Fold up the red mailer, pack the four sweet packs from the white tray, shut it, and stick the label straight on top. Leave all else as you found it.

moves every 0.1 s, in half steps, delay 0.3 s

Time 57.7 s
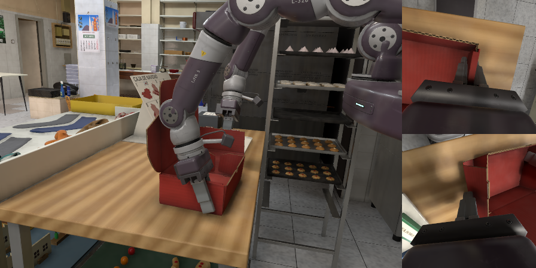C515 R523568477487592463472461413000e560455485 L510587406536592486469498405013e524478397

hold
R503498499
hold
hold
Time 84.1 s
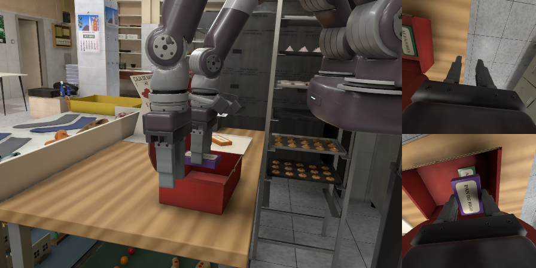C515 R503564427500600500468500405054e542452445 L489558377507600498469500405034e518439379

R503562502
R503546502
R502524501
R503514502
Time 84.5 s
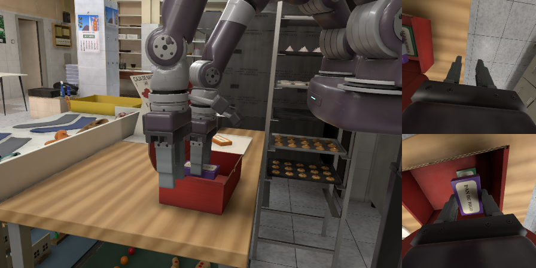C515 R503573427500600501468501405054e540459444 L489558377507600498469500405034e518439379

R503512502
hold
hold
R502498501500500500500
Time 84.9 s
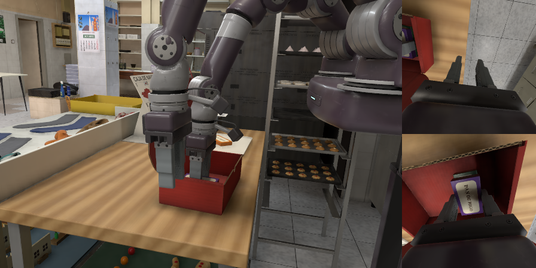C515 R503581427500600500468500405054e538465443 L489558377507600498469500405034e518439379

hold
hold
hold
R502498501500500500524
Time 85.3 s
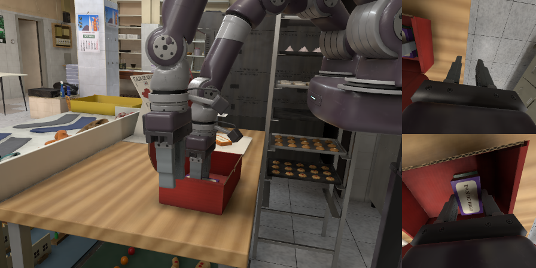C515 R503581427501600500468501405054e537466443 L489559377507600498469500405034e518439379

hold
hold
hold
hold
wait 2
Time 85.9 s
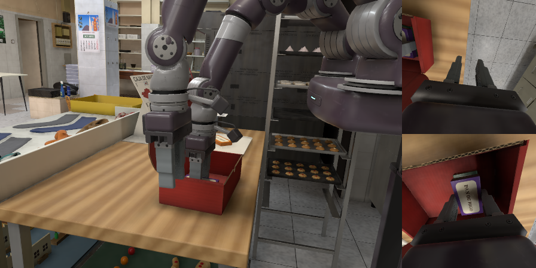C515 R503581427501600501468501405054e537466443 L489558377507600498469500405034e518439379

R503482502499500502500
R503460502
R506436510
R510420522
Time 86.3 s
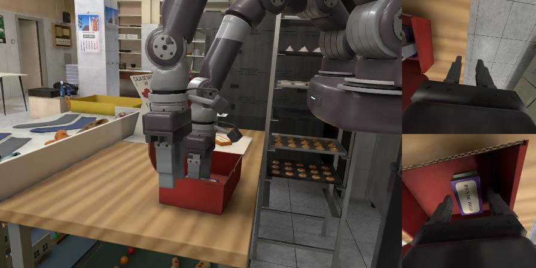C515 R503581427501600500468501405078e537466443 L489559377507600498469500405034e518439379

R517432550
R526458578
R531480596
R534492599
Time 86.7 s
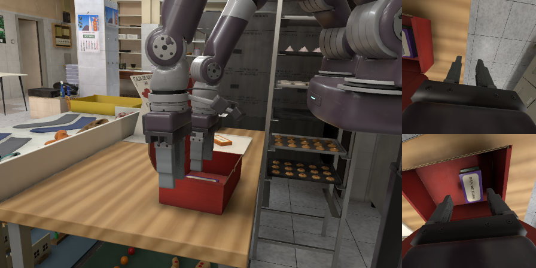C515 R504566430499600500468499405078e541455446 L489559377507600498469500405034e518439379

R536498600
R535500602
R535500602
R537500601
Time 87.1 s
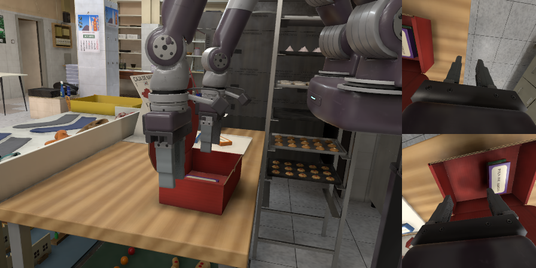C515 R511563451500600499468499405078e544445458 L489559377507600498469500405034e518439379

R537500601
R535498602
R535498602
R535500602
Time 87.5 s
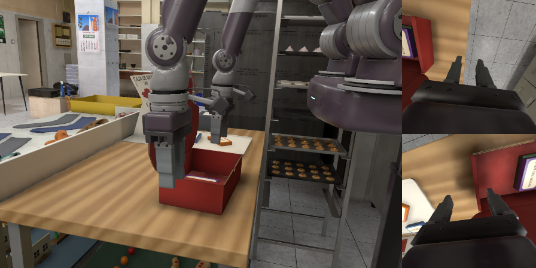C515 R518563472500600499468499405078e545442471 L489559377507600498469500405034e518439379

R524506605503514499500
R508510607503530499500
R501514608503540499500
R501516608503542499500
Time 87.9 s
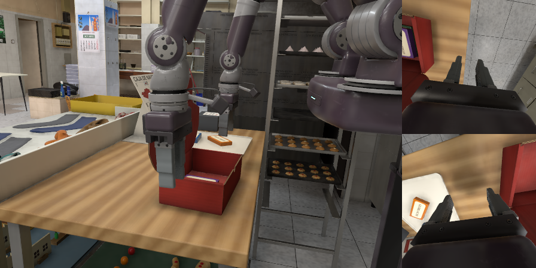C515 R525563494500600499467499406078e548440487 L489558377507600498469500405034e518439379

R501514608503540499500
R503514609503540499500
R503514609503542499500
R501514608502542501500
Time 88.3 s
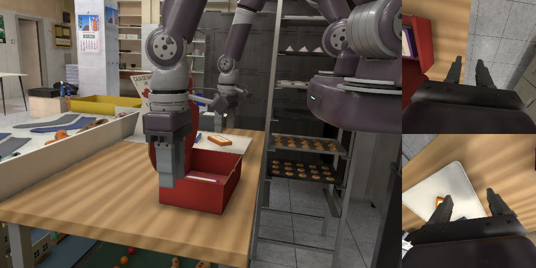C515 R525566517500600499441499419078e550445502 L489558377507600498469500405034e518439379

R501514608502540501500
R501514603503540499500
R503510569503528499500
R502504527
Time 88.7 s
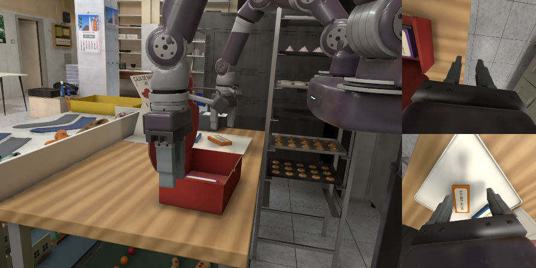C515 R525570541500600499419499441078e552452516 L489558377506600498469500405034e518439379

hold
hold
hold
hold
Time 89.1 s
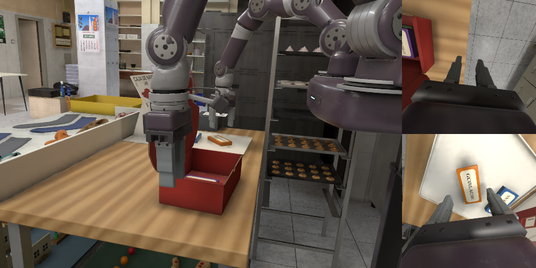C515 R525572553500600499411500455078e554458524 L489558377507600498469500405034e518439379

R499528497
R496554495500498500500
R498552496
R501540498
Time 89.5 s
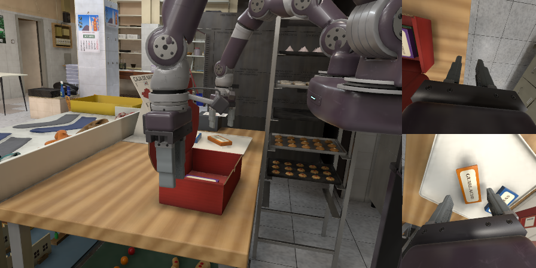C515 R525572553500600500411500455078e554458524 L489558377507600498469500405034e518439379

R502534497
R502530497
R503518499
hold
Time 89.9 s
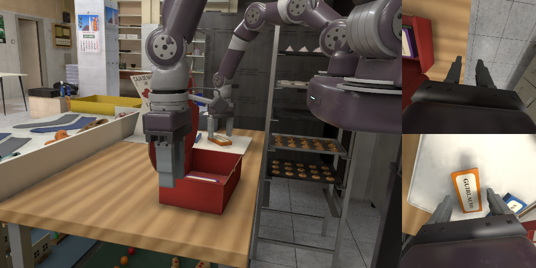C515 R524584552501600500411500454078e551467526 L489558377507600498469500405034e518439379

hold
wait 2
R501498498502500501463
hold
hold
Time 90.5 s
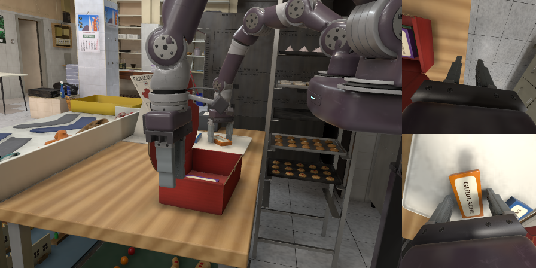C515 R525587552500600500411500454078e550471526 L489558377507600498469500405034e518439379

hold
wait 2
R503494499
R503482499
R503466499
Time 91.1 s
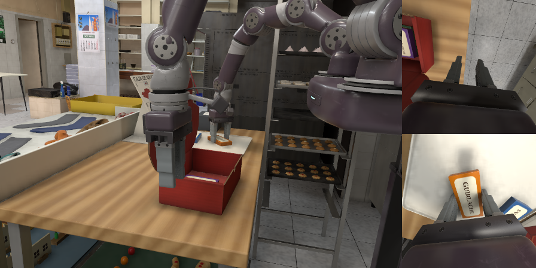C515 R524587552500600500411500454054e550471526 L489558377507600498469500405034e518439379

R500444496498498499500
R502430485498494499500
R502444450500482500500
R502466415500468500500
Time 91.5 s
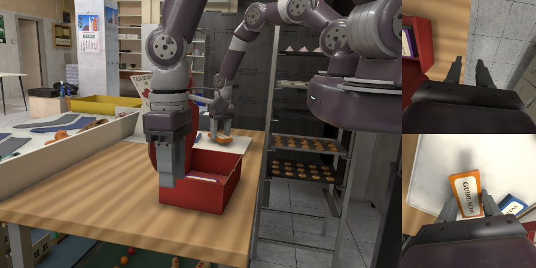C515 R525582552500600500411500454054e551467525 L489558377507600498469500405034e518439379

R502478399498462499500
R503480397498462499500
R503480397498462499500
R503480397497460501500
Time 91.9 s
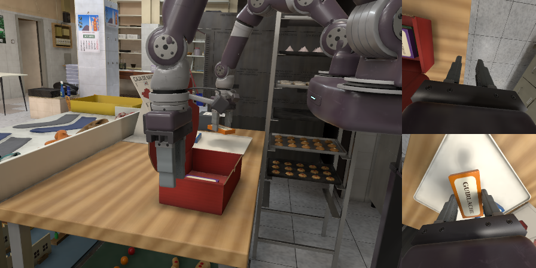C515 R525572540500600501421500439054e552455518 L489558377507600498469500405034e518439379

R503480397497460501500
R504480395498462499500
R504478395498462499500
R501480396498462499500
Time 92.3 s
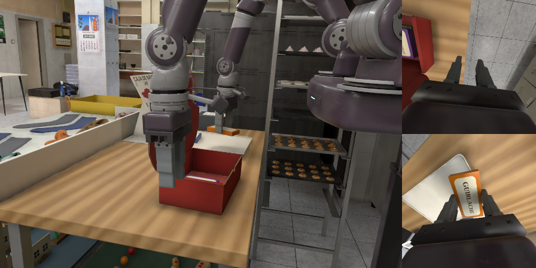C515 R525568517500600501442500418054e550447505 L489558377507600498469500405034e518439379

R489488398497476501500
R478496401497490501500
R471498401
R469498400
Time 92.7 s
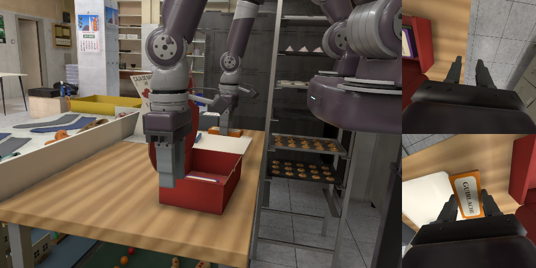C515 R525564495500600501466501406054e549442490 L489558377507600498469500405034e518439379

R469498400
R471498401
R473500405
R474502410
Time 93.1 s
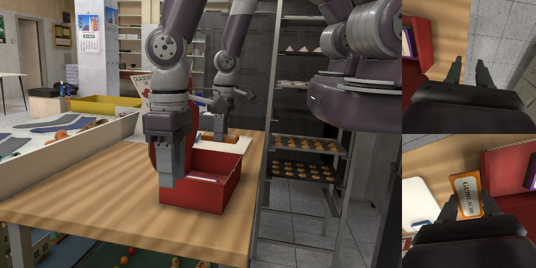C515 R518563473500600501468501405054e546442475 L489558377507600498469500405034e518439379

R476506423
R481508438
R491506464
hold
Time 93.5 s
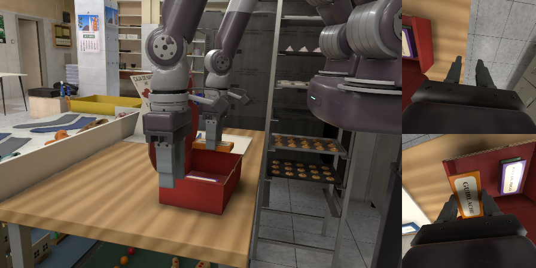C515 R512564453500600501469501405054e544445461 L489558377507600498469500405034e518439379

hold
hold
hold
R499516502
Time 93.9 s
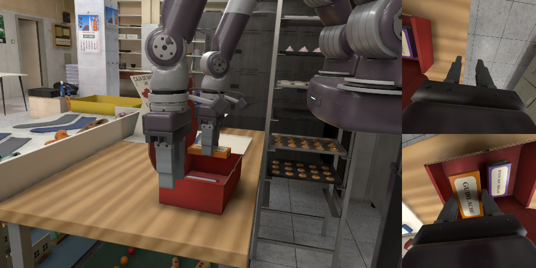C515 R509565447500600500469500405054e543448456 L489559377507600498469500405034e518439379

R498536503500498500500
R498550503
R501556503
R503558502
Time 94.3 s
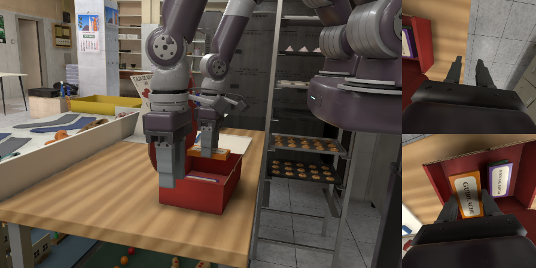C515 R509568447501600500469500405054e542449456 L489558377507600498469500405034e518439379

R504556500
R504540500
R503522499
R502512501
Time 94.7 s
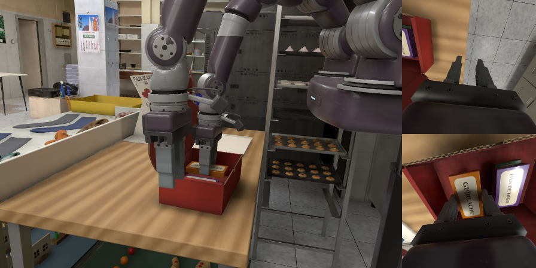C515 R509581447501600500469501405054e537459455 L489558377507600498469500405034e518439379

R503512502
hold
R502500501
hold
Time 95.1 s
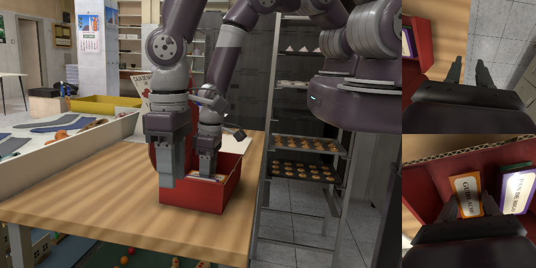C515 R509586447500600500469500405054e536465455 L489558377507600498469500405034e518439379

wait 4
R503498502
hold
hold
R502500501500500500524
hold
hold
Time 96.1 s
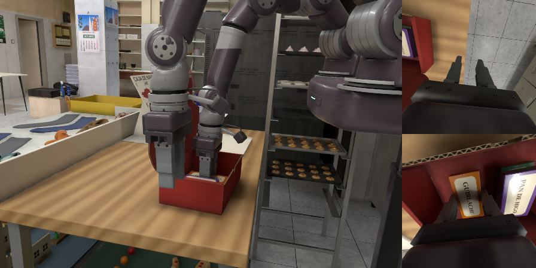C515 R509587447500600500469500405054e535466455 L489559377507600498469500405034e518439379

R503498502
R503494502
R502476501
R502452501
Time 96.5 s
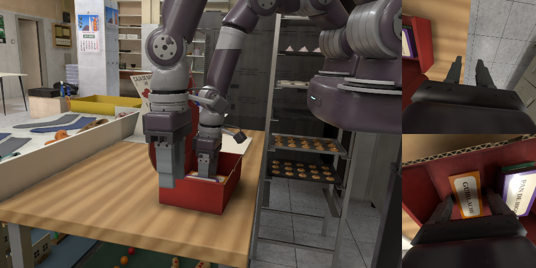C515 R509587447500600500469500405078e535466455 L489559377507600498469500405034e518439379

R502428501
R503414507
R510422529
R518440555
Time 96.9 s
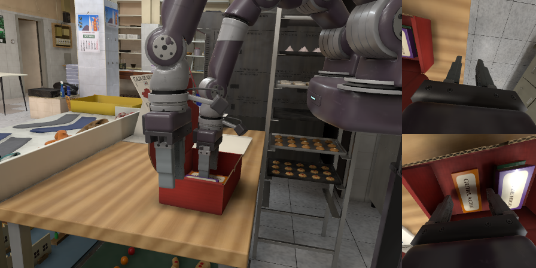C515 R509580447500600500469500405078e537461455 L489559377507600498469500405034e518439379

R525464575
R528484589
R531496596
R533500597
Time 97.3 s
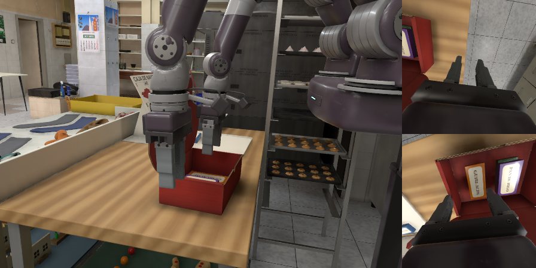C515 R511565455499600500469500405078e543447461 L489559377507600498469500405034e518439379

R531500596
R531498596
R534500595
R527500595503496499500
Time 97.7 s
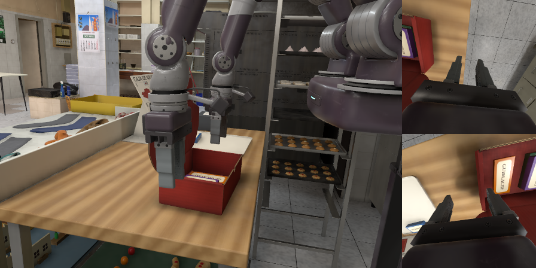C515 R518564476500600499469499405078e545443474 L489559377507600498469500405034e518439379

R504504591503474499500
R479508585504450498500
R468508585505438496500
R466508584505436496500
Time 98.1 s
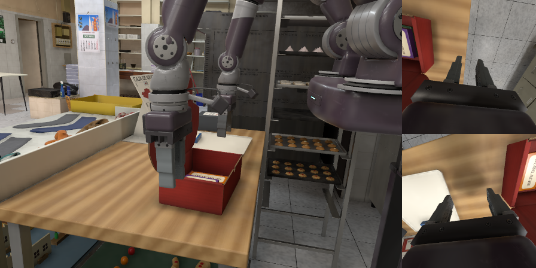C515 R523564496500600499473499404078e548442488 L489558377507600498469500405034e518439379

R469508584504438498500
R468508585504438498500
R466508584504436498500
R466510584504436498500
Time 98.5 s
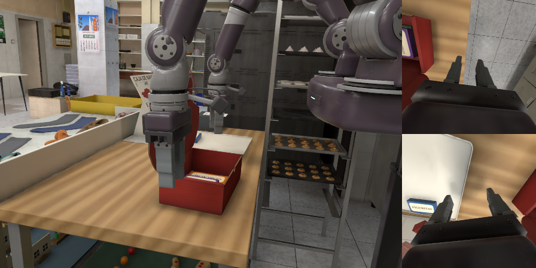C515 R516566514502600501519501402078e546447499 L489558377507600498469500405034e518439379

R466510584504438498500
R464508583503438499500
R465508582503436499500
R467508583504436498500
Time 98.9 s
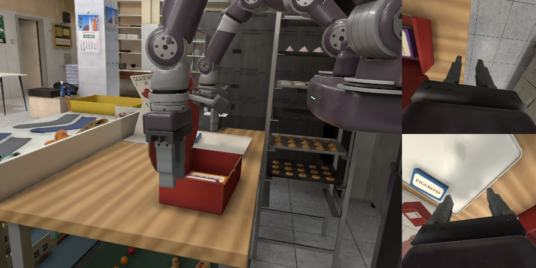C515 R508568532503600503562500422078e543455508 L489558377506600498469500405034e518439379

R466508584504438498500
R468508577503442499500
R481506547504464500500
R495502516503488502500
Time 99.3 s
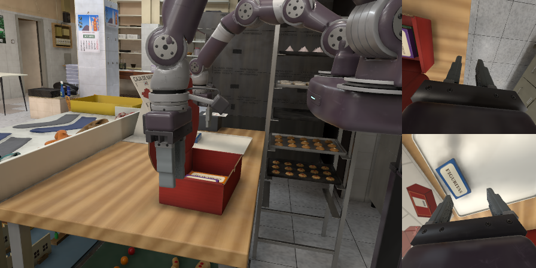C515 R500570551503600505591499460078e541465517 L489558377506600498469500405034e518439379

hold
hold
hold
hold
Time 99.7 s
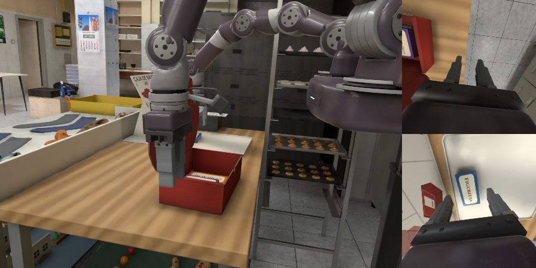C515 R497571559501600506598500481078e541474521 L489558377507600498469500405034e518439379

R500498500
R498498499
hold
hold
hold
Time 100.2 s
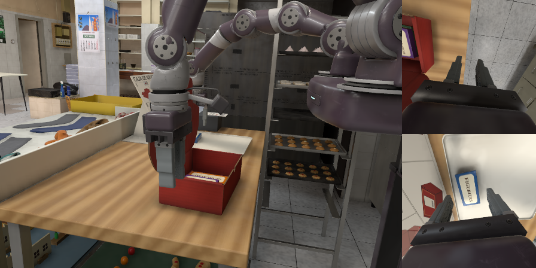C515 R497571559501600507598500480078e541473521 L489558377507600498469500405034e518439379

R505528496500498500497
R506554494
R503552495
R501538498
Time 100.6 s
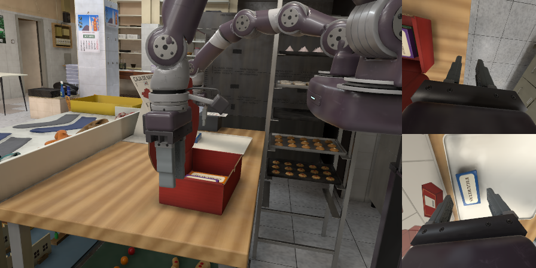C515 R496572559501600507598500481077e541474521 L489558377507600498469500405034e518439379

R501532498
R504530498
R503518499
hold
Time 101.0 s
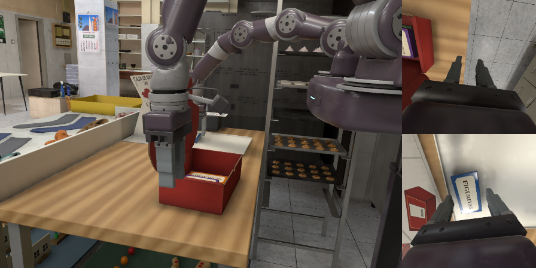C515 R497583558502600507598500481075e540482521 L489558377507600498469500405034e518439379

hold
hold
hold
hold
R502496497
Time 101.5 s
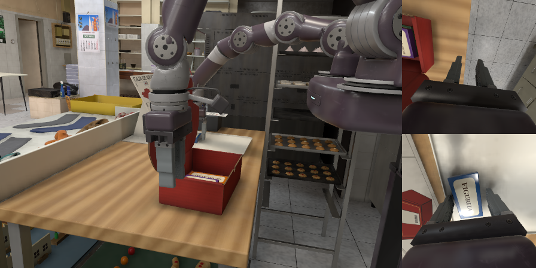C515 R497587558501600507598500481075e540487521 L489558377507600498469500405034e518439379

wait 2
R503498499
hold
R503498499500500500468
R500498500
R498498499
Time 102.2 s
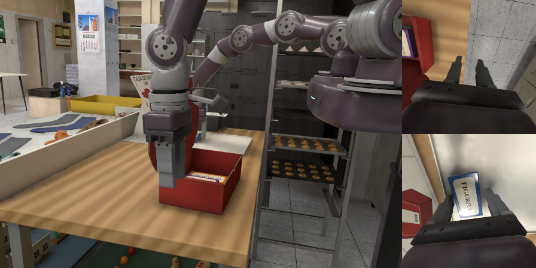C515 R497586558501600507598500481075e540486521 L489558377507600498469500405034e518439379

R498498499
R500496500
R501482498
R501464498
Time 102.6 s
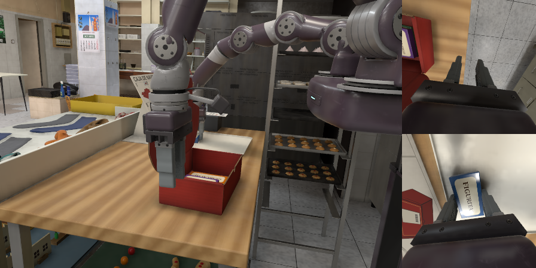C515 R497586558501600507598500481055e540487521 L489558377507600498469500405034e518439379

R503442495500504500500
R508430486500510500500
R521446461500530500500
R534472432498550499500
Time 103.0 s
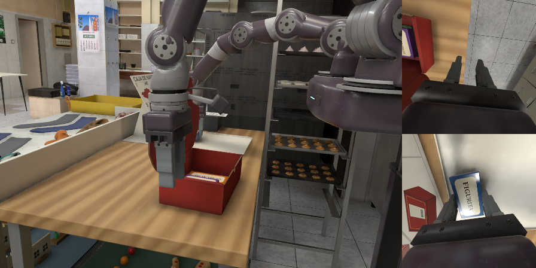C515 R496582558501600507598500481055e540483521 L489558377507600498469500405034e518439379

R538482420498558499500
R539484419498560499500
R541484420498560499500
R541484420498560499500
